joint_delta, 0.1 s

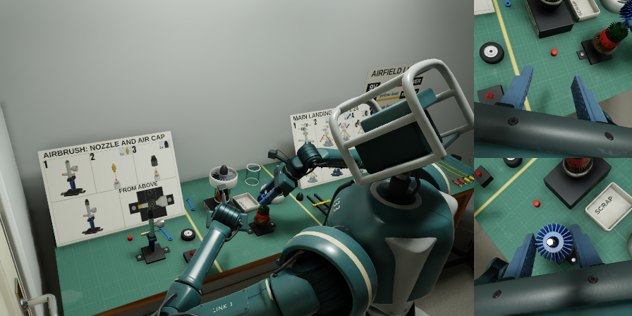R joints 57 53 -60 128 -121 73 30, 445 -125 135, 45 36 -81, 63 -78 0, 46. L joints 50 45 -59 127 -129 64 23, 441 54 125, 45 -54 -71, -76 -65 0, 52. Torso joints 384. Base. Camera -145 720 885, 56 -65 -51, -73 -68 7

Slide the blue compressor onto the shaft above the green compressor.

R483501491495481485498495 L500500500499500500500500 B500500500
